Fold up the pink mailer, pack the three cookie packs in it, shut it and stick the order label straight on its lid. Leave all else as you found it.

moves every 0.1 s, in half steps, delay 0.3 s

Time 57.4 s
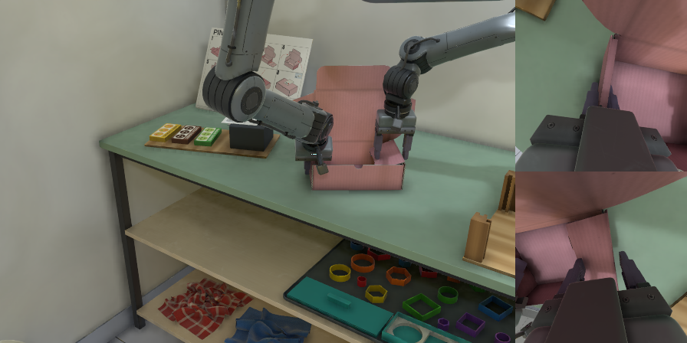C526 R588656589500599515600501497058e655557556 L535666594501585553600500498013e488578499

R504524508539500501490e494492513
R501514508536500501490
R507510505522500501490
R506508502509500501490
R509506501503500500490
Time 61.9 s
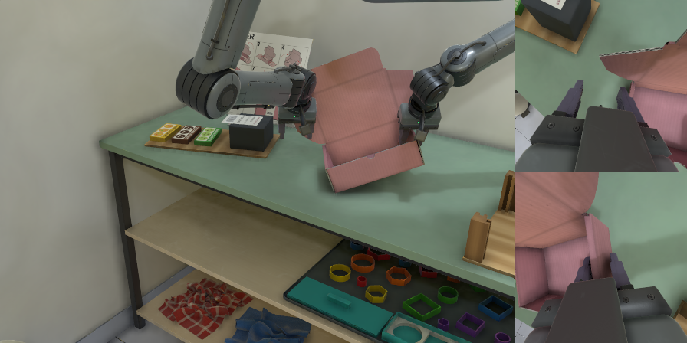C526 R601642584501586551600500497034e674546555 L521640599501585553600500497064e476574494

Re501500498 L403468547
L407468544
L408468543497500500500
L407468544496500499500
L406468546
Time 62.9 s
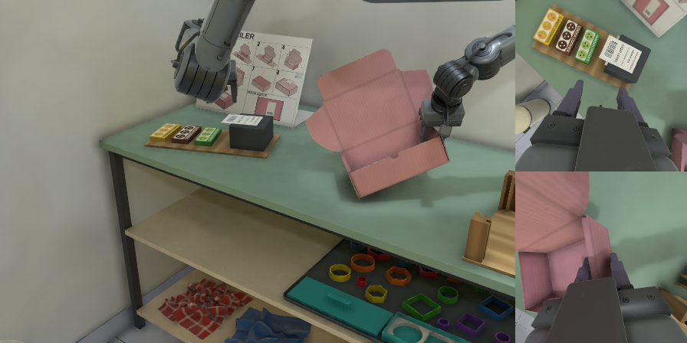C526 R610639577501588547600500498034e685540550 L470622624500587549600500499064e472572510

L407468544497498500500
L412470541
L443480525497500500500
L480492508
hold
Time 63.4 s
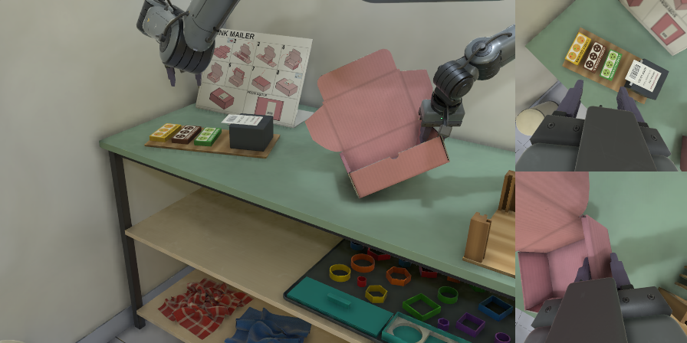C526 R610639577501588547600500498034e685540550 L444613637500588548600500500064e463563528

hold
hold
hold
hold
hold
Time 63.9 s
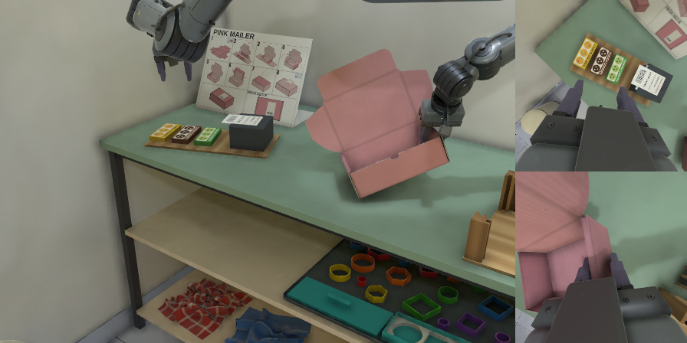C526 R610639577501588547600500498034e685540550 L440611639500588547600500499064e460558533

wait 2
B500501498
B499502496
R499500502 B499503494
B498504492
B498505490
B498506489
B498507487
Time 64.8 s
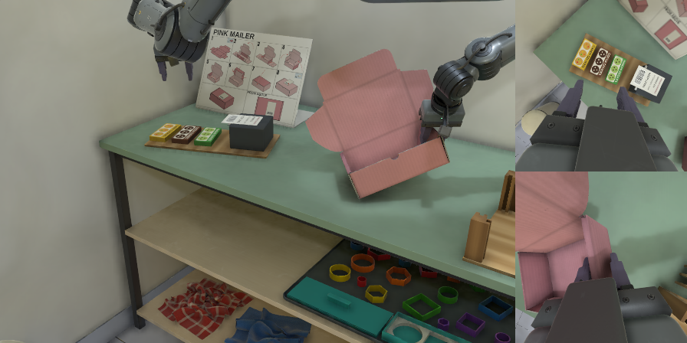C526 R610639577502588547600500496034e685540549 L441612640501588547600500498064e460558534

B497507486
B497508485
B497508484
R500500500 B497509483
B497509483
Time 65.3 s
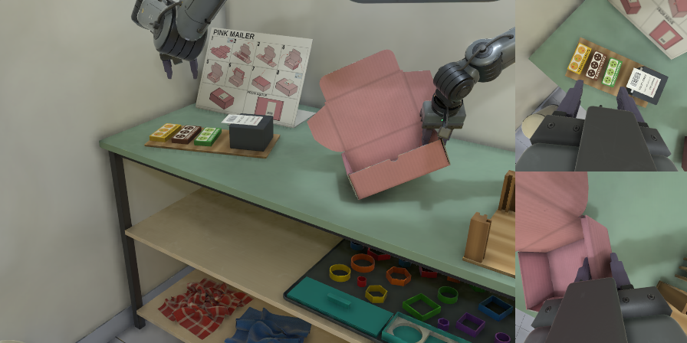C526 R610639574504588547600500492034e684540542 L444611644503588547600500494064e459558538

B497509483
B497508484
B497508484
B497508484
B497508485
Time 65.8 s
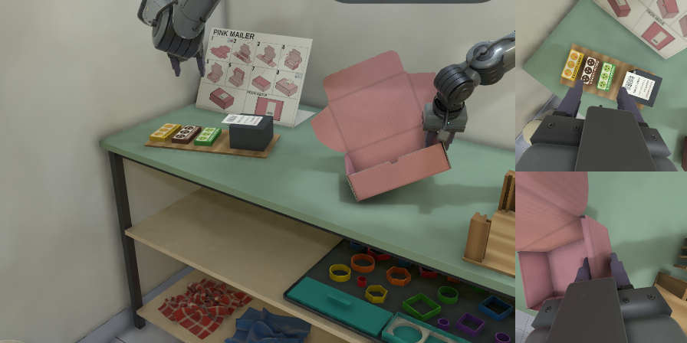C526 R611639569507588547599500486034e682540533 L449612650506588546599500487064e457558543

B498507487
B498506489
B498505490
B498504492
B499503493
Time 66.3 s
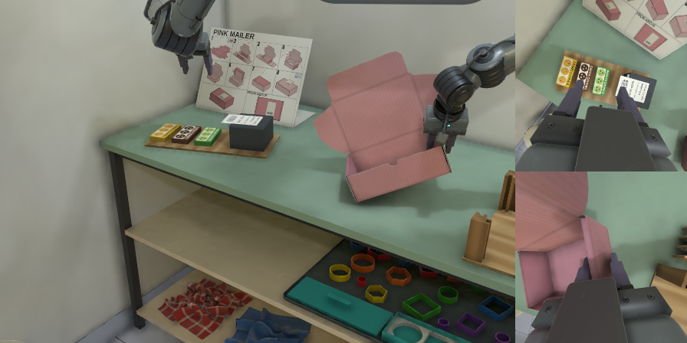C526 R611639565509588546598500480034e680540525 L454612655508588546598500482064e456558548

B499502495
hold
B500501498
B500503496
B499503495
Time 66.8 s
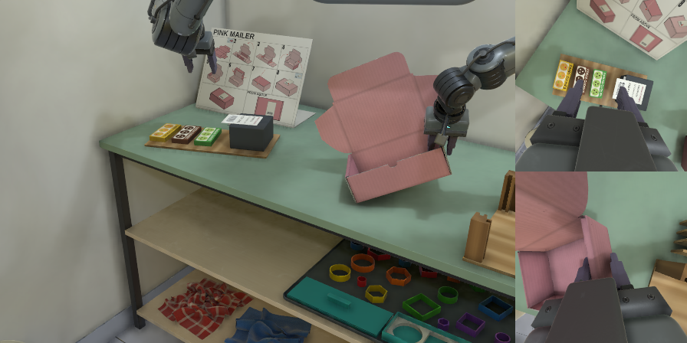C526 R611639563511588546597500477034e679540521 L457612658510588546598500479064e456558550

hold
hold
hold
hold
hold
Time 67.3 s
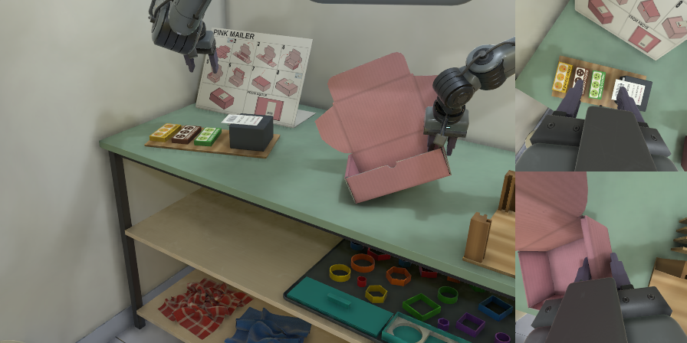C526 R611639562511588546597500476034e678540519 L458612659510588545597500478064e456558551

hold
L500502500
R500498500e503506495 L500508500e500508500
Re507514493 L500516500e500518500
Re510520490 L500524500e500524500
Re510526485 L500526500e500528500
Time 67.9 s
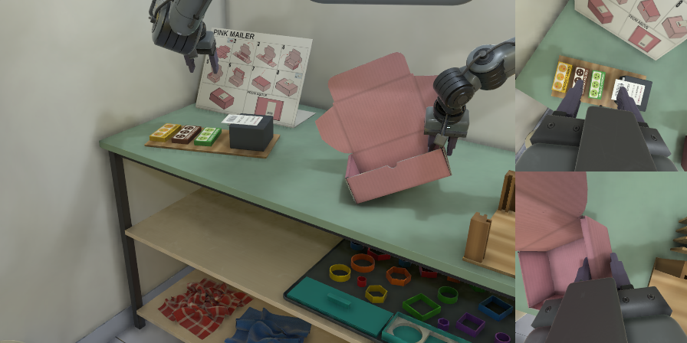C526 R611639562511588546597500476034e678540519 L458612659510588546597500478064e456558551

Re510532483 L500532500e500532500
Re509538480 L500536500e500538500
Re509544477 L500538500e500540500
Re506550475 L500540500e500540500
Re500556473 L500540500e500540500
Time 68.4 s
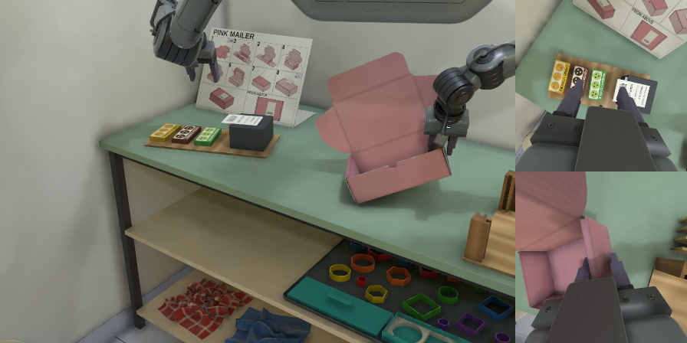C526 R611639562511588546597500476034e680546516 L458620659510588545597500478064e456565551

R500500500e495562472 L500538500e500538500
Re490564473 L500534500e500536500
Re485564477 L500530500e500532500
R500502500e481560482 L500526500e500526500
Re480550486 L500522500e500520500
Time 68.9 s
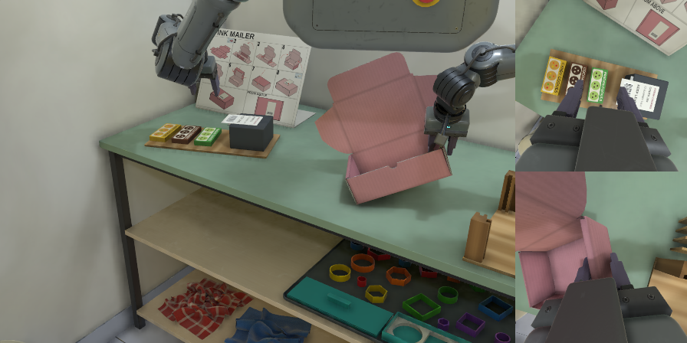C526 R611638562511588546597500476034e681560509 L458630659510588545597500478064e456576551

Re483536490 L500514500e500514500
L500508500
hold
hold
hold
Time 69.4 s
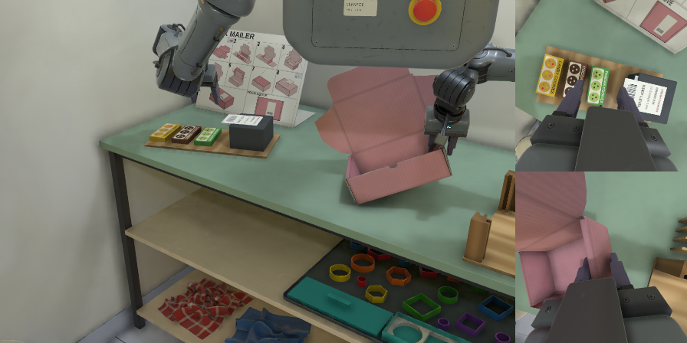C526 R611638562511588546597500476034e677574504 L458636659510588546597500478064e455583551

R499516502500500500466
R499532502
R502538501
R498540503
R482532529502494501500
R466524554503488500500
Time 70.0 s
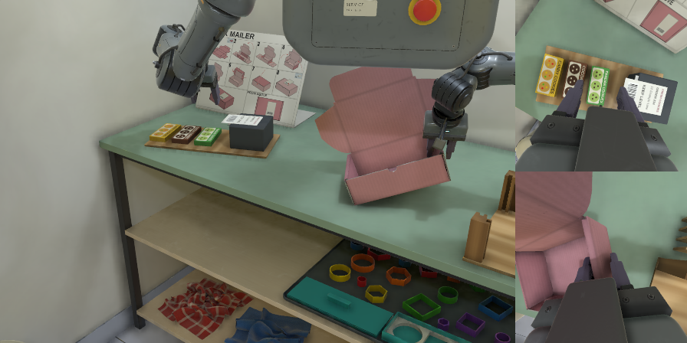C526 R611642562511588546597500476034e679571506 L458636659510588545597500478064e456583551

R454518568504486501500
R453518567503486502500e466506554
R455518566502484501500e465504553
R457518568503486500500e462504549
R455518566504486501500e462502547
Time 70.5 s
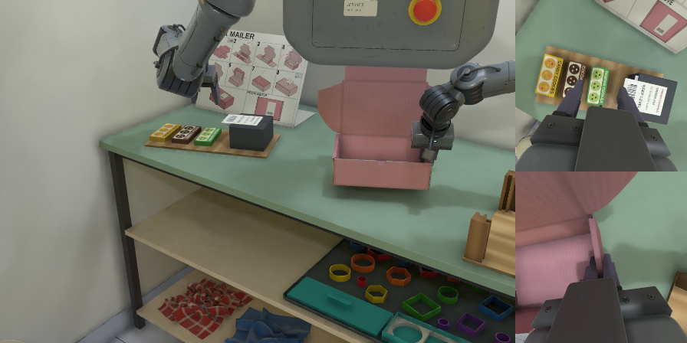C526 R605651572509587548598499483013e676569517 L458636659510588546597500478064e456583551

R459518561503486502500e463500542
R476510537502492501500
R492500511
hold
hold
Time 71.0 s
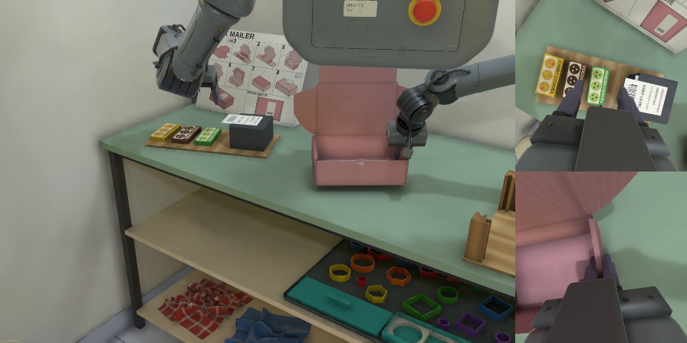C526 R593656590502586551600499496013e665571531 L458636659510588546597500478064e456583551

hold
hold
R500512503496500502500
R500524503492500501500
R499522502
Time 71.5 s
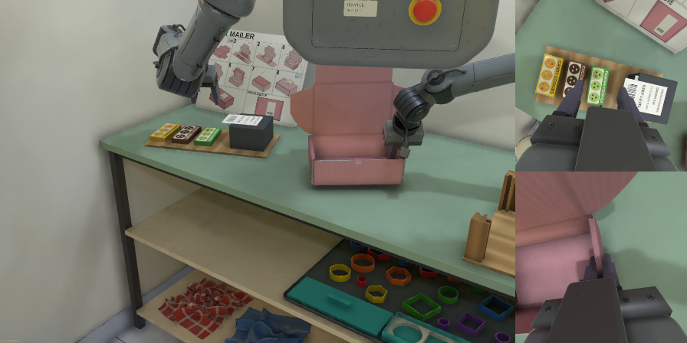C526 R592656592502586551600499497013e664571532 L458636659510588546597500478064e456583551

R500516500497500500500
R501516498
R500514500
R500510500
hold
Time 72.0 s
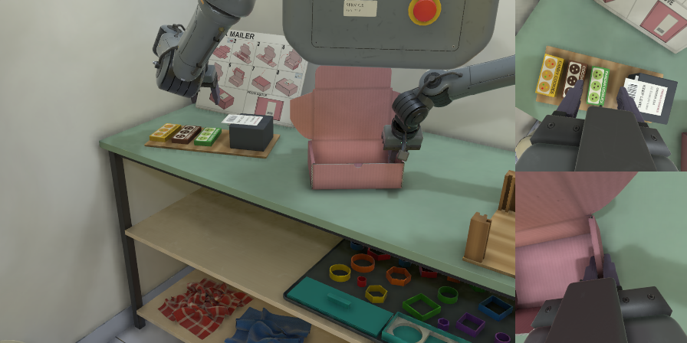C526 R592661592502588547600500497013e662572532 L458636659510588546597500478064e456583551

hold
R500514500504500501506
R500518500510500500500
R499524502513500499500
R499532502511500498500
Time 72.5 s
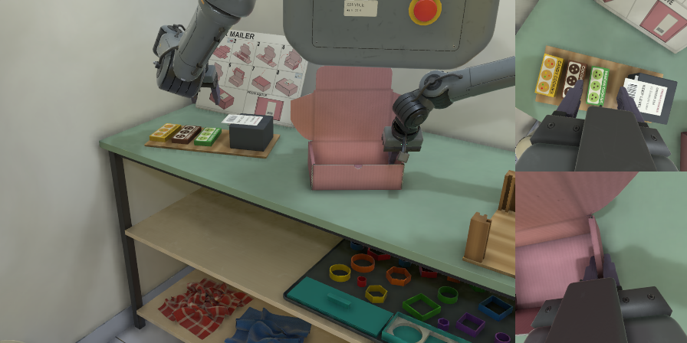C526 R592662592501588547600500497013e662573532 L458636659510588546597500478064e456583551

R500534500507500500506
R500530497502500501500
R501526496
R501524496
R501528496
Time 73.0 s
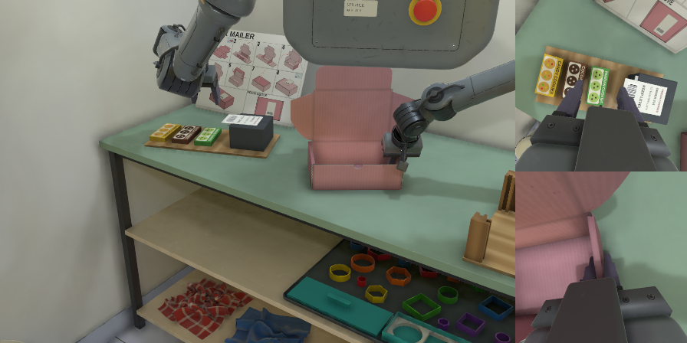C526 R592665593501584555600500497014e662572533 L458636659510588546597500478064e456583551

R501530496
R500530497e489502509
R500526497503500500506
hold
hold
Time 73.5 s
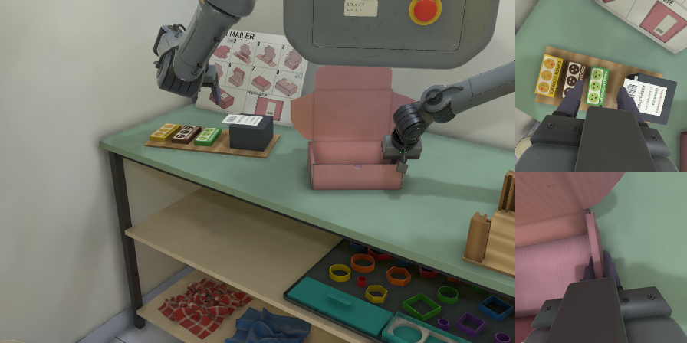C526 R592666593501585553600500497014e661573533 L458636659510588546597500478064e456583551

hold
hold
hold
R501524498503500500513
hold
R501522498
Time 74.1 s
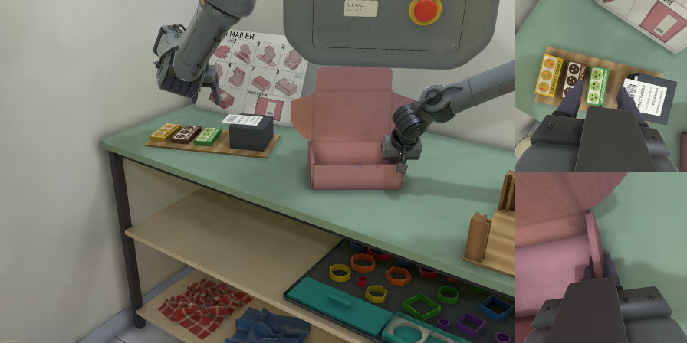C526 R592666593502585553600500497014e661572533 L458636659510588546597500478064e456583551

hold
R501500498507500497507
R502462497
R500426497e526480494
R502406501e527480492
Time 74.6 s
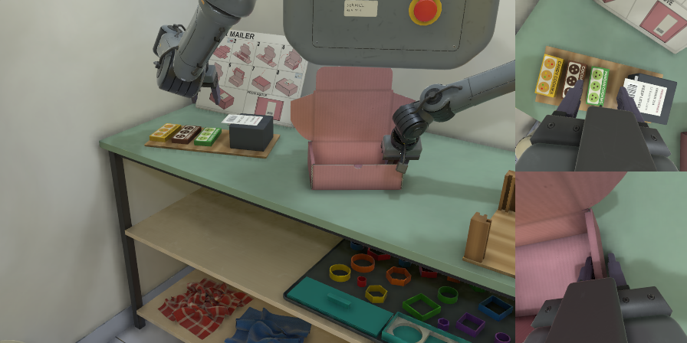C526 R592667593501585552600501497027e661573533 L458636659510588546597500478064e456583551

R500426503e519490491
R500466500
R501492498500500500500
hold
R500500503
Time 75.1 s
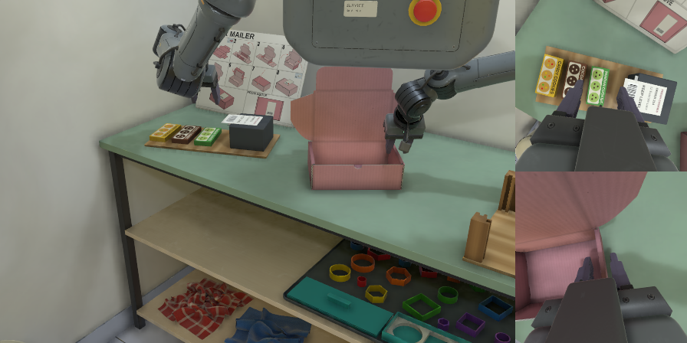C526 R592650592502584554600500497034e666570531 L458636659510588546597500478064e456583551

R507490493 L500526500
R526470477497500500500 L498572499
R548462463494500501500 L502606497
R557470457493500500500 L502614497
R558480456491500499500e541478463 L498594499
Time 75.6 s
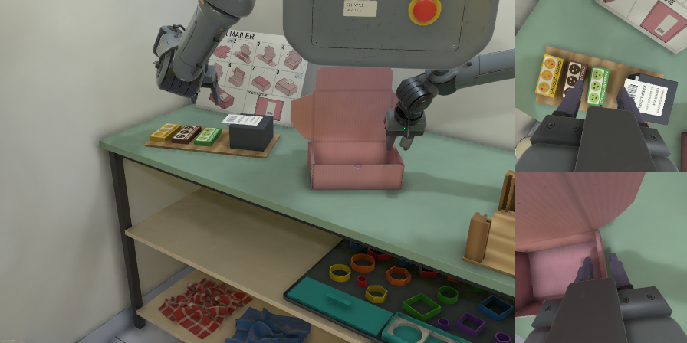C526 R593648592501584555600500497034e668569530 L458638659510588546597500478064e456583551

R558482456490502500500e542472466 L497560500
R547486465493502500500 L499534502
R523494482496500499500 L500520500
L497512500
hold
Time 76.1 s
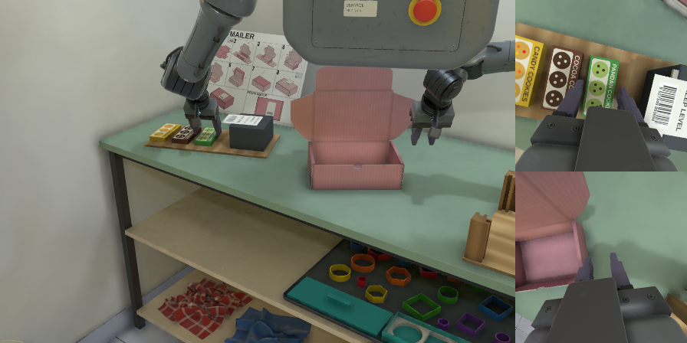C526 R607640580501587549600500497034e679564519 L458663659511589545597500478064e459584552

hold
hold
L501500498500500500476
hold
hold
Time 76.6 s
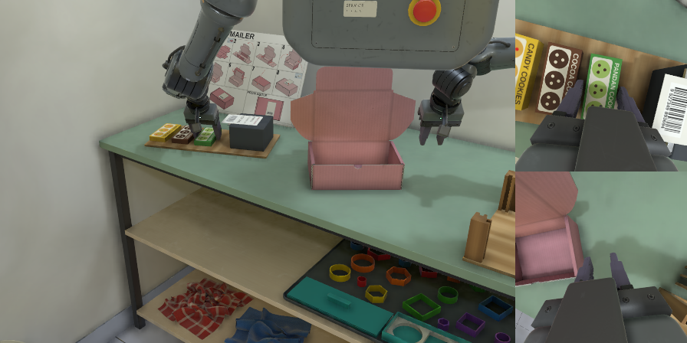C526 R610639578501588547600500497034e681563517 L458666659510588546597500478064e460584553

hold
hold
hold
hold
hold
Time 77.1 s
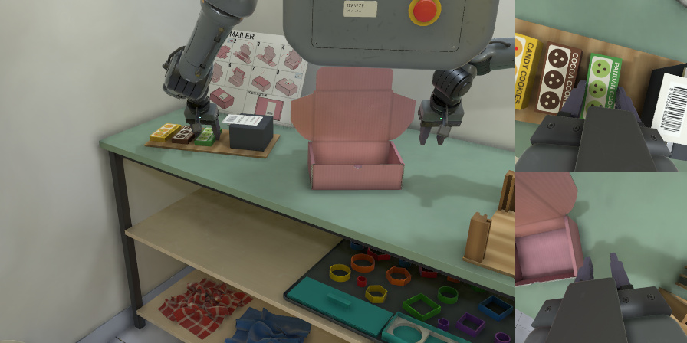C526 R610639578502588547600500497034e681563517 L458666659510588546597500478055e460584553

L500476500
L500432500500498500500
L505402493500496500500
L518402481
L541424463498496499500
L562456444
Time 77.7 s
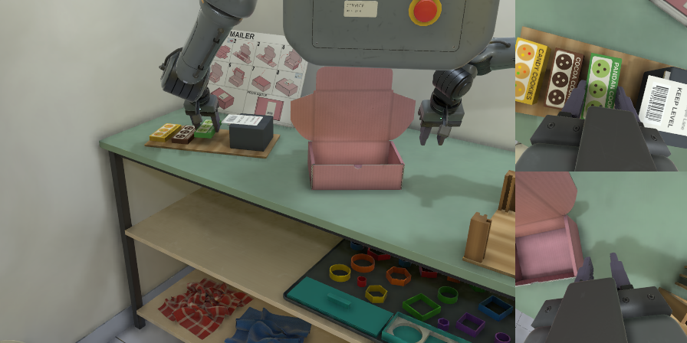C526 R610639578501588547600500497034e681563517 L458656658510588546598500479054e458585551

L577480430500496500500
L579490424500496500500
L579494424
L576498424500496497500
L575502418
